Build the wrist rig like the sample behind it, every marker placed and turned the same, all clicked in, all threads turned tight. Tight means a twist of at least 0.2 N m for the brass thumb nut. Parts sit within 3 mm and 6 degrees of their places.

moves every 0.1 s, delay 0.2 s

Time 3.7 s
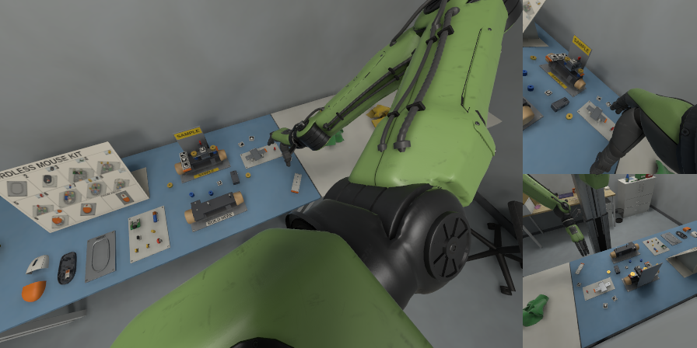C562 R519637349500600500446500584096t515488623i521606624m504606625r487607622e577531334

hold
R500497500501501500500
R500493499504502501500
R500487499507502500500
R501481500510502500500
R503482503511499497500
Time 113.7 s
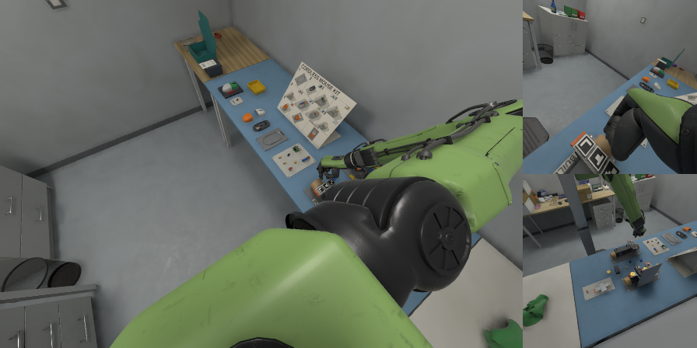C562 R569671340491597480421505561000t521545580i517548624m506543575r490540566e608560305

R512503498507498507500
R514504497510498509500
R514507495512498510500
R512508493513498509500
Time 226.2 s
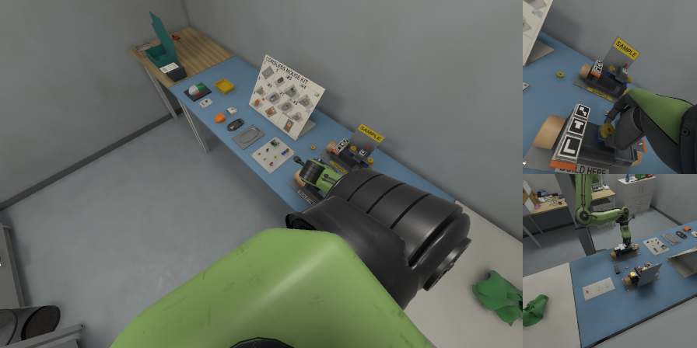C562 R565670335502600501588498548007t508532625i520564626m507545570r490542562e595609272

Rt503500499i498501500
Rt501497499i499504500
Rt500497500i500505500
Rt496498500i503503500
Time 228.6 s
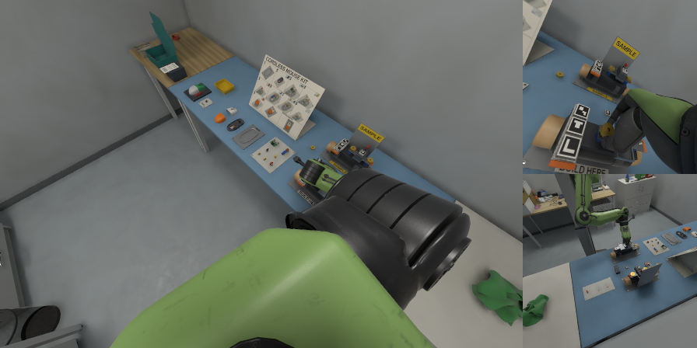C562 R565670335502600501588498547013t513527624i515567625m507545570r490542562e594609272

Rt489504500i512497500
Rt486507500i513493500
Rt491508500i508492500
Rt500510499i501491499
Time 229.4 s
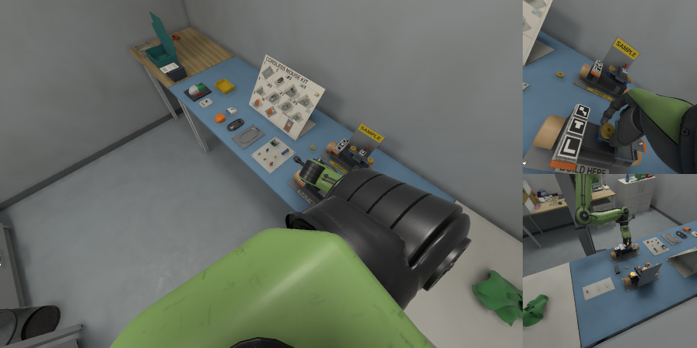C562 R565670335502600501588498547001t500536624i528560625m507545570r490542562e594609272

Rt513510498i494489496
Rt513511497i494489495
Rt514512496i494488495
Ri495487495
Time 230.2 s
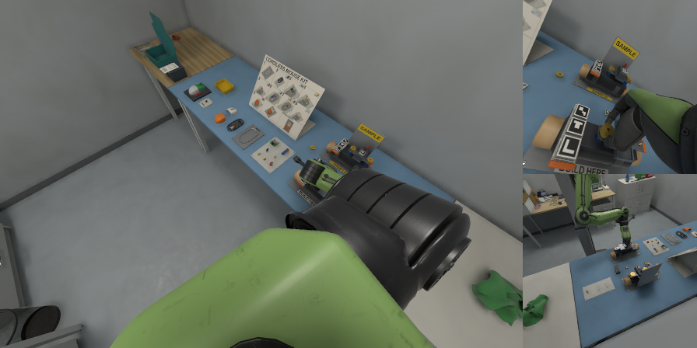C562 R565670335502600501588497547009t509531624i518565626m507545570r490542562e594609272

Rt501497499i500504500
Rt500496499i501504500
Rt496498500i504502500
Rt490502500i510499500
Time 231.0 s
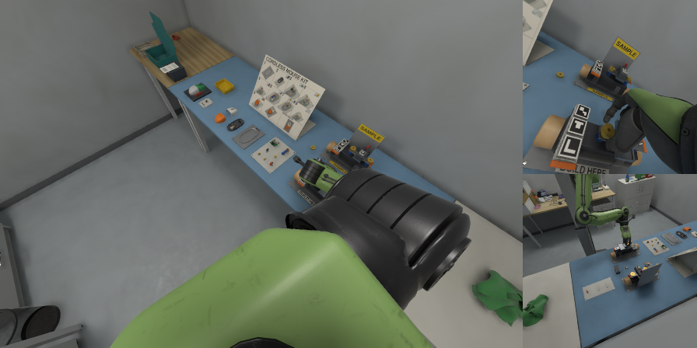C562 R565670335502600501588498547009t499531624i529565626m507545570r490542562e594609272

Rt512514498i493486496
Rt514509499i494489497
hold
Rt513509498i495490496
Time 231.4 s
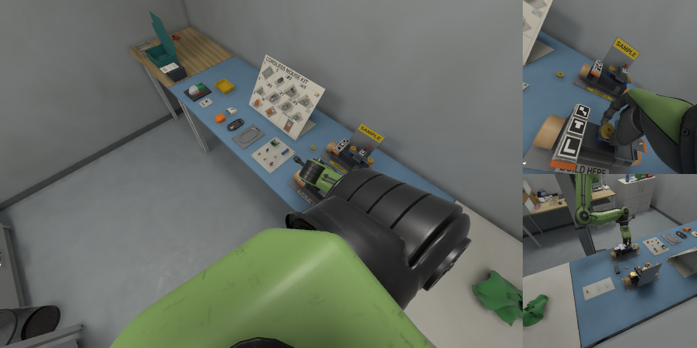C562 R565670335502600501588498547000t501537624i528559625m507545570r490542562e594609272

Ri494489495
Rt512511496i493489495
Rt513513495
Ri495488495
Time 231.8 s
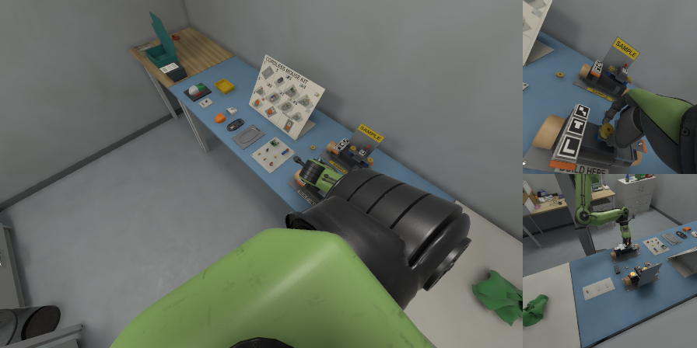C562 R565670335502600501588497548005t505533625i523562626m507545570r490542562e594609272

Rt511515495i496487495
Rt510516495
Rt503500499i497501500
Rt501498499i499504500
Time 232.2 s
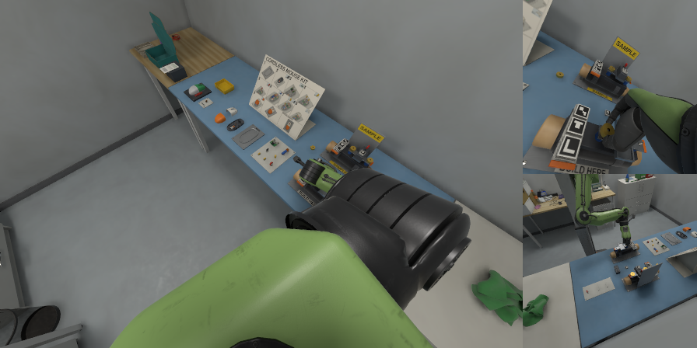C562 R565670335502600501588498548009t512530624i517564625m507545570r490542562e594609272

Rt501496499i500505500
Rt498498500i502504500
Rt492500500i507501500
Rt487504500i512496500
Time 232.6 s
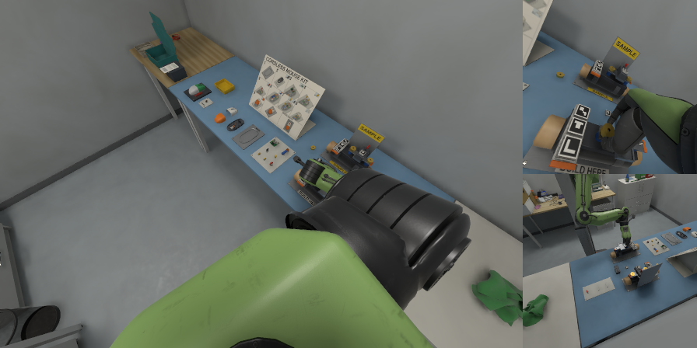C562 R565670335502600501588498547015t514527624i515569625m507545570r490542562e595609272

Rt487508500i513493500
Rt493508500i508492500
Rt502511500i500490499
Rt510513499i494487497
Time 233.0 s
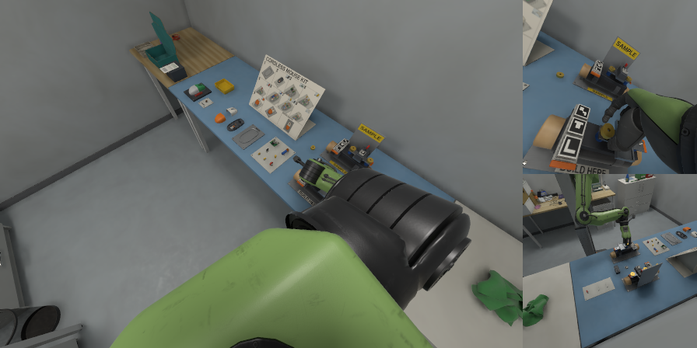C562 R565670335502600501588498547008t499531624i529565626m507545570r490542562e594609272

Rt512514498i493486496
Rt513509499i494490497
Ri494490496
Rt513509498
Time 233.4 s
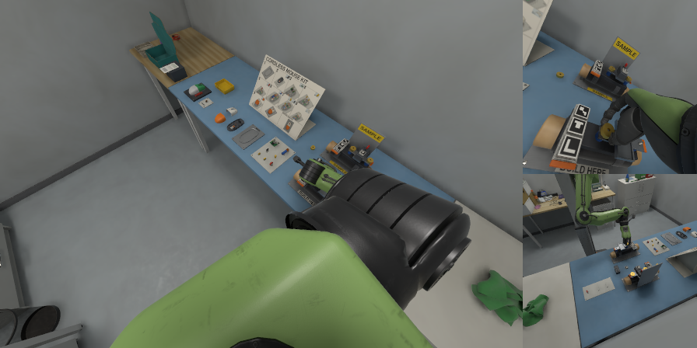C562 R565670335502600501588498547000t501537624i528559626m507545570r490542562e594609272

Rt513511496i494489495
Rt513512496i494489495
Rt513513495i494488495
Rt513515495i496487495
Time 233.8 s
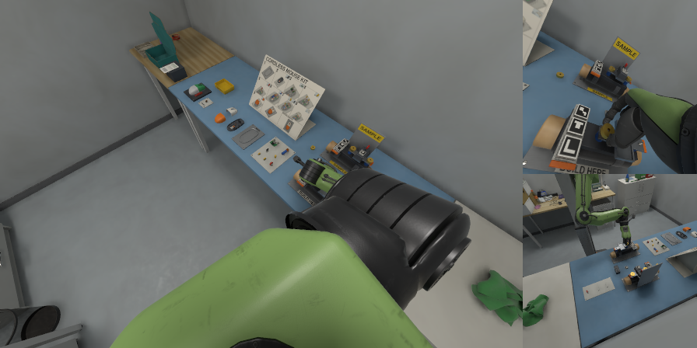C562 R565670335502600501588498548006t506532624i522563626m507545570r490542562e594609272

Ri497486495
hold
Rt502499499i498502500
Rt501497499i500505500
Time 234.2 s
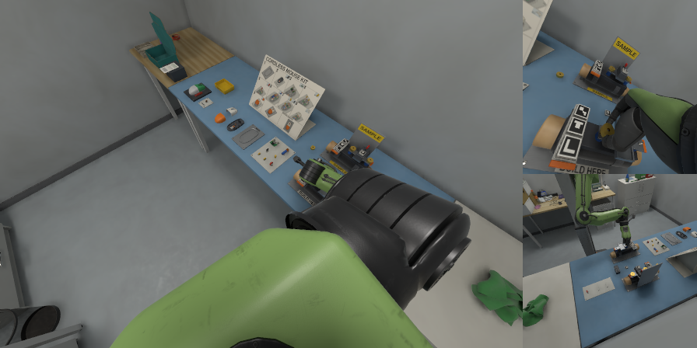C562 R565670335502600501588498548010t513530625i515565625m507545570r490542562e594609272

Rt499497499i501505500
Rt494499500i505502500
Rt489502500i511498500
Rt486507500i513494500
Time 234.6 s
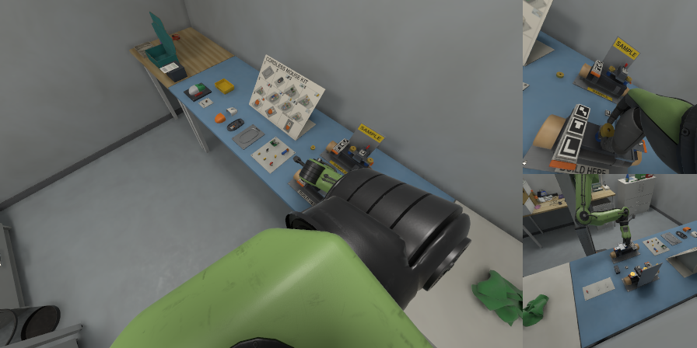C562 R565670335502600501588498547015t513527624i516569626m507545570r490542562e594609272

Rt490508500i510492500
Rt498510500i503491499
Rt507512499i496488497
Rt512514498i493486496
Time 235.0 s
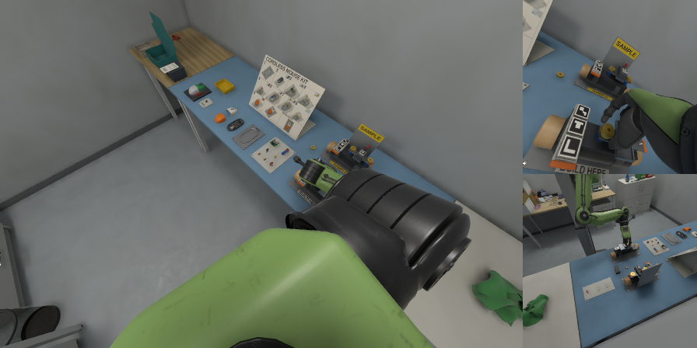C562 R565670335502600501588498547006t498533624i530563626m507545570r490542562e594609272

Rt513510499i493489497
Rt513509499i494490497
Rt513509498
Ri495489495
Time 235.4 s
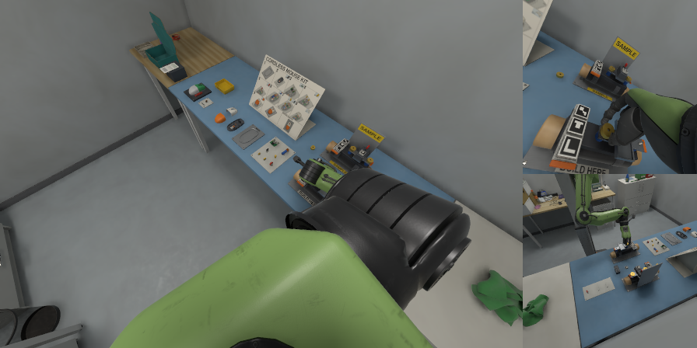C562 R565670335502600501588498547002t502535625i527560626m507545570r490542562e595609272

Rt513511497i494489495
Rt513512496
Rt513514495i495488495
Rt512515495i496487495
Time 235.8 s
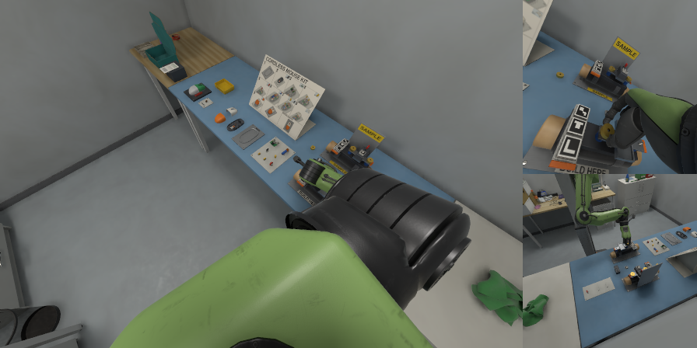C562 R565670335502600501588498548006t505532625i523562626m507545570r490542562e594609272

hold
Rt502501500i498501500
Rt500498500i500504500
Rt499497500i501504500
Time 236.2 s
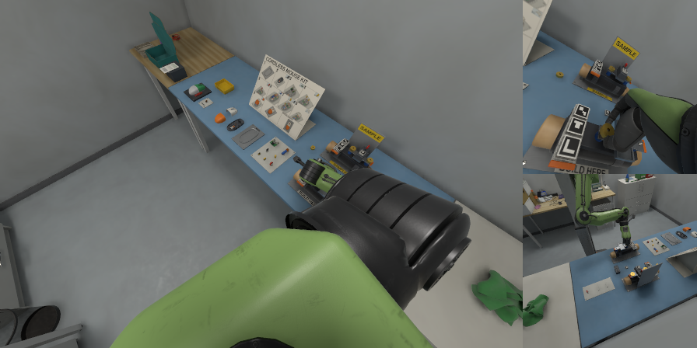C562 R565670335502600501588497547010t510529624i518565626m507545570r490542562e594609272

Rt498499499i504502499
Rt493502499i507499500
Rt490505499i510495500
Rt490507500i509494500
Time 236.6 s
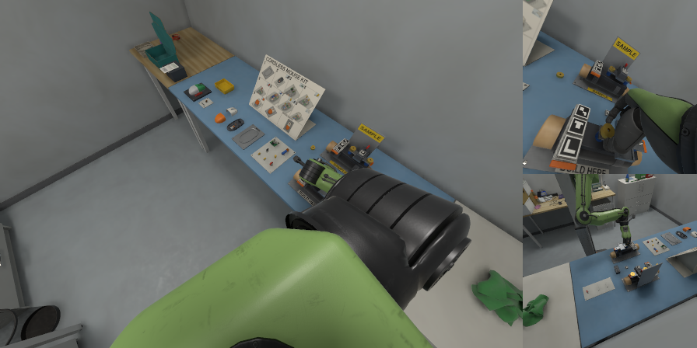C562 R565670335502600501588498547014t506528624i522568625m507545570r490542562e594609272

Rt496507500i504493499
Rt505510499i498490498
Rt511514499i493486497
Rt512514498i493486496
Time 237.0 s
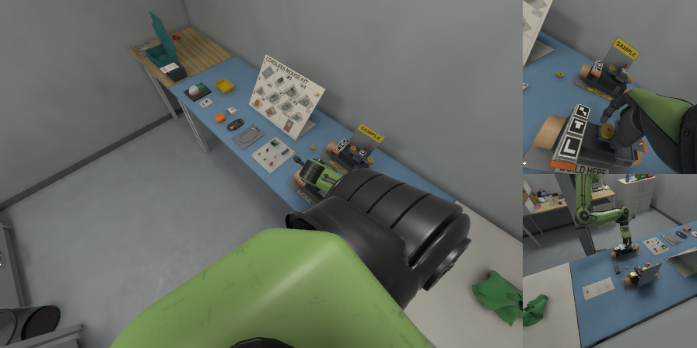C562 R565670335502600501588498547003t498535624i530561625m507545570r490542562e594609272

Rt513509500i494490497
Rt513509499
hold
Ri496490496
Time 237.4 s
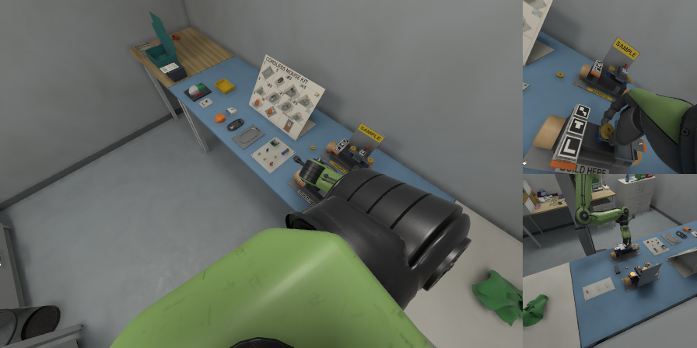C562 R565670335502600501588497547002t501536624i527560626m507545570r490542562e594609272

hold
hold
hold
Ri496489496
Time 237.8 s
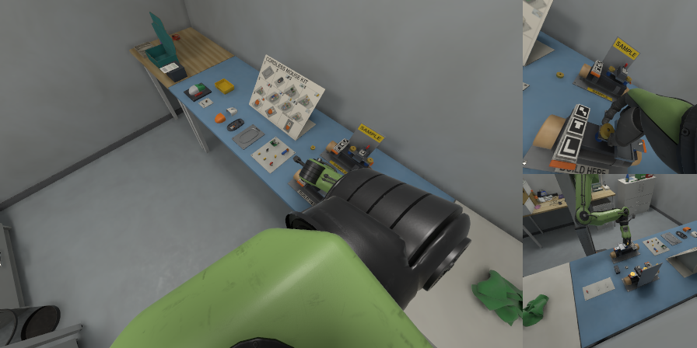C562 R565670335502600501588497548003t502535625i526561626m507545570r490542562e595609272

Rt512511498
Rt506510498i498490497
Rt500503499i502498499
Rt496498499i504502499
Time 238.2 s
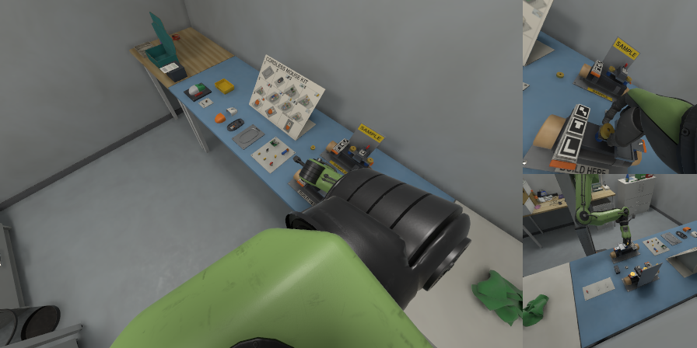C562 R565670335502600501588498548004t503534625i525562626m507545570r490542562e595609272

Rt498497500i501504500
Rt504495500i496506500
Rt510494500i491506500
Rt512495500i488505500
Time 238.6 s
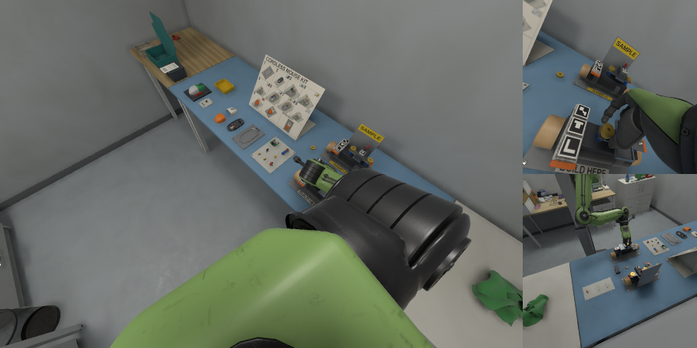C562 R565670335502600501588498547007t500532624i528564625m507545570r490542562e594609272

Rt499501500i501499500
Rt502499500i498499500m500499503r500499501
Rt506497500i497499500m500499504r500498504
Ri494501500
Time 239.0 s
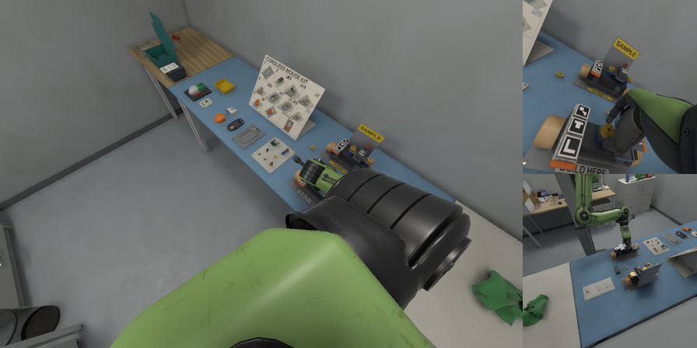C562 R565670335502600501588498547013t508528624i521569626m507545570r490542562e594609272

R500500500500501500500t504496500i497502500
R500501501500503500500t501497500
R500501501500504500500
hold
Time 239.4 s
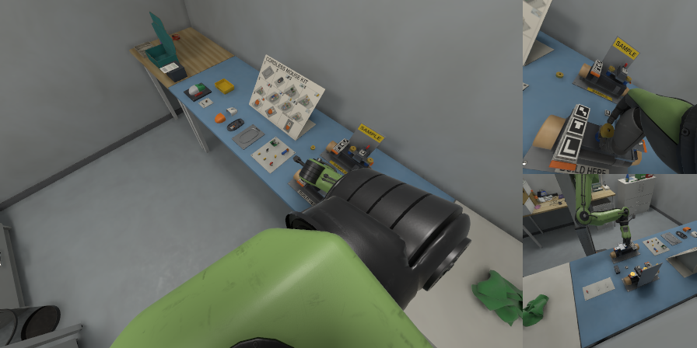C562 R565670335502600501588497547017t515524624i516570626m507544574r490540566e594609272

hold
R500500500
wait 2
Rt500505500i500495500
hold
Rt500505500i500494500
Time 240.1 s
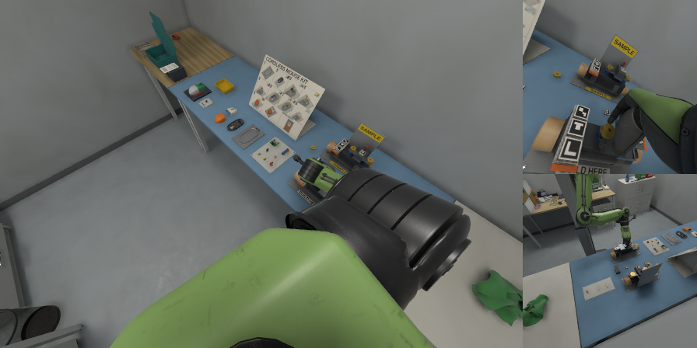C562 R565670336502600501590497544019t515523624i516570626m507544574r490540566e593610273

Rt500504500i500494500
Rt500501500i500497499
Rt500506498i501492497m500500499r500500499
Rt501513496i502486495m500500497r500500497
Rt501517495i502482494
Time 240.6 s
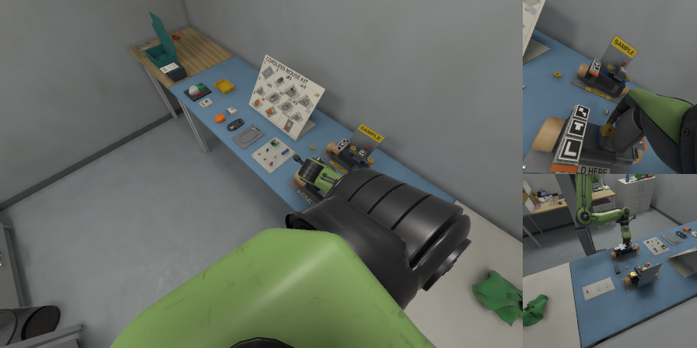C562 R565670336502600501590497544012t515527625i515566626m507544574r490540566e593610273

Ri502483495m500500497r500500497
Rm500500497r500500497
Rm500500497
Rm500500497r500500497
hold
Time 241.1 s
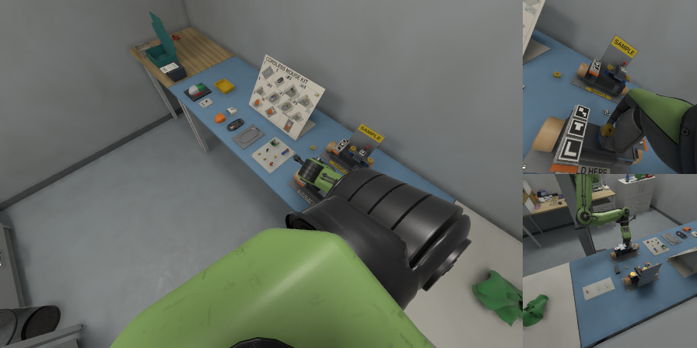C562 R565670336502600501590497544010t515529624i515564625m507544569r490540561e593610273

Rm500500497r500501497
hold
Rm500500497r500501498
hold
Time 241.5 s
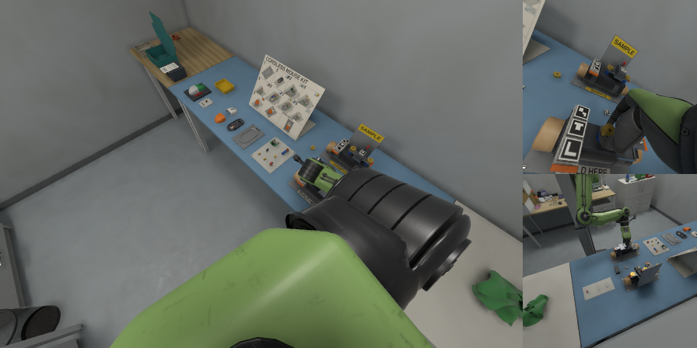C562 R565670336502600501590497544010t515529624i515564625m507544566r490541558e593610273

hold
Rm500501499r500501499
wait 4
Rt501509497i502491497m500500501r500500501
Rt500496500i500504500m500500502r500499502
Rt498495500i501505500m500500503r500499503
Rt493497500i506503500
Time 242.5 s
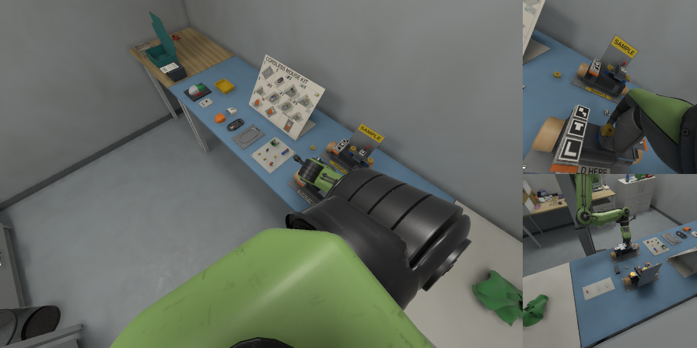C562 R565670336502600501590497544012t516528624i515566625m507545564r490542557e593610273

Rt487502500i512498500m500500502r500500502
Rt486506500i514494500m500500502
Rt490508500i509492500r500500502
Rt500511500i501490499m500500502
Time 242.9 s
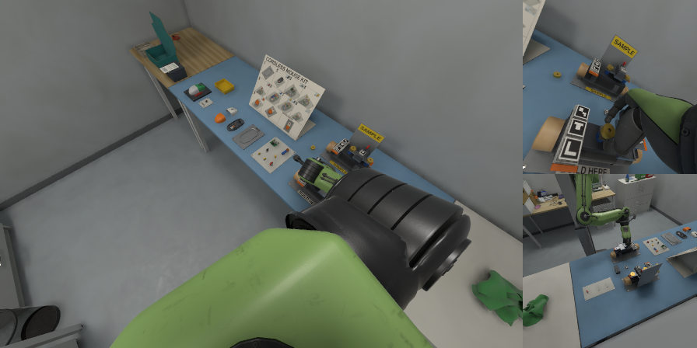C562 R565670336502600501590497544015t505526624i525567625m507545566r490542560e593610273

Rt509515498i494485496
Rt513517497i491483494
Rt515512498i493488495
Rr500500501
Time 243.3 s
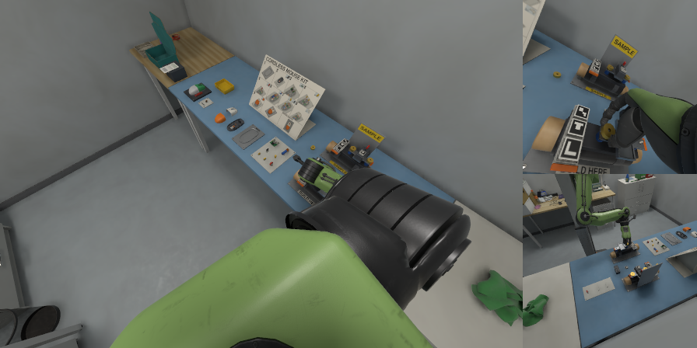C562 R565670336502600501590497544002t501534624i529558625m507545569r490542561e593610273

Rt515512497
Rt514514496i494487494m500500501
Rt514515495i493486494
Rt513517494
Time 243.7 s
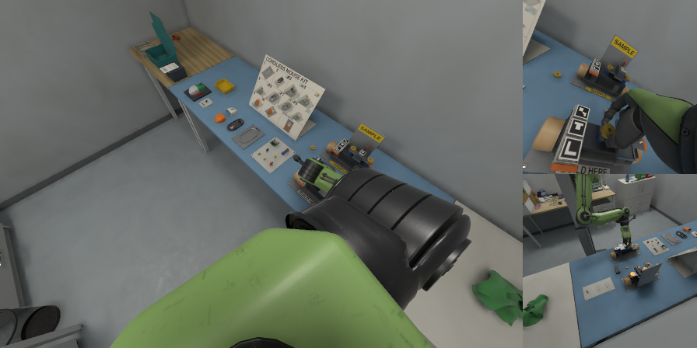C562 R565670336502600501590497544005t505532625i527559625m507545569r490542562e593610273

Rt512518494i495484494
Rt511519493
hold
Rt501500499i498502499
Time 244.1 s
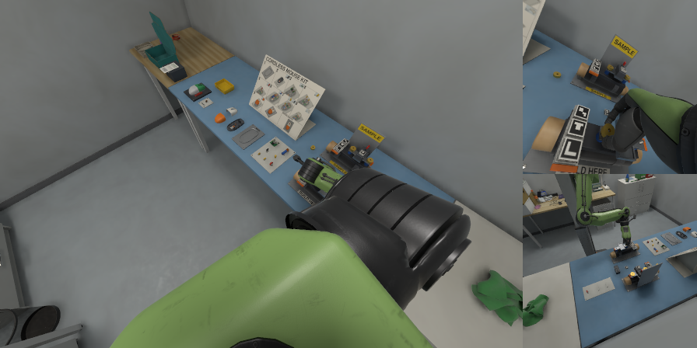C562 R565670336502600501590497544010t513529625i518563626m507545569r490542562e593610273

Rt499496500i499505500
Ri499505500
Rt495498500i504503500
Rt489501500i510499500
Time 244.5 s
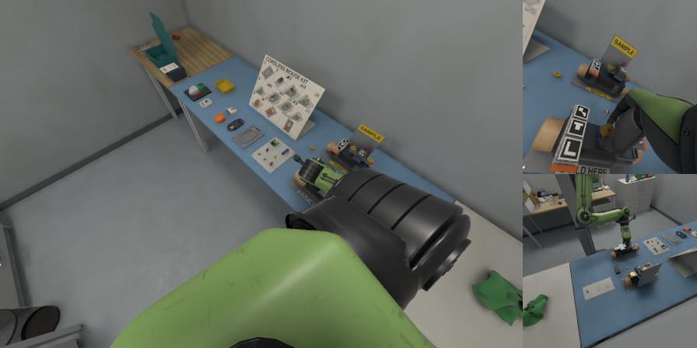C562 R565670336502600501590497544015t516526624i516567625m507545570r490542562e593610273

Rt485505500i513495500
Rt487507500i512493500
Rt496509499i504492499
Rt506513498i496487497
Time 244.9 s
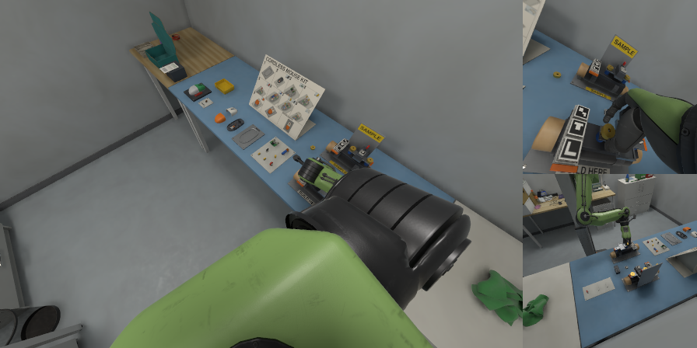C562 R565670336502600501590497544012t502528625i528565626m507545570r490542562e593610273

Rt513517497i492483495
Rt515511499i493488496
hold
Rt514511498
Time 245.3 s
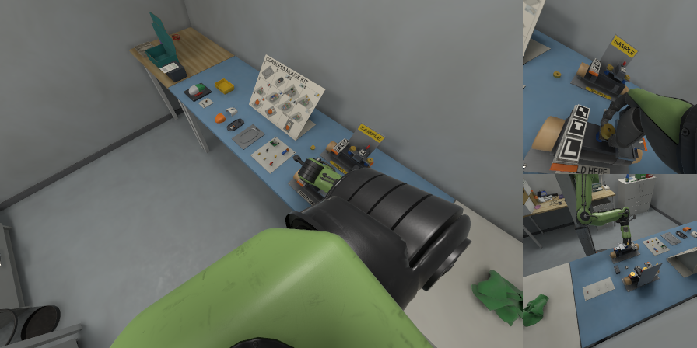C562 R565670336502600501590497544002t502534624i528557625m507545570r490542562e593610273

Rt513513497i495488495
Rt513513497
Rt513514496i495487494
Rt513515495
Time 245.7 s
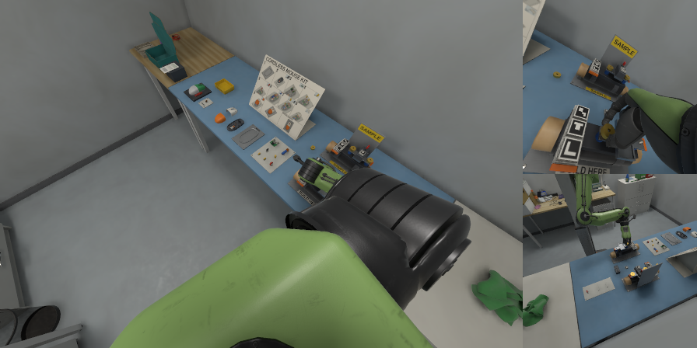C562 R565670336502600501590497544005t505532625i525560626m507545570r490542562e593610273

Ri496486494
Rt512516495
Rt501500500i499502500
Rt499497500i500504500
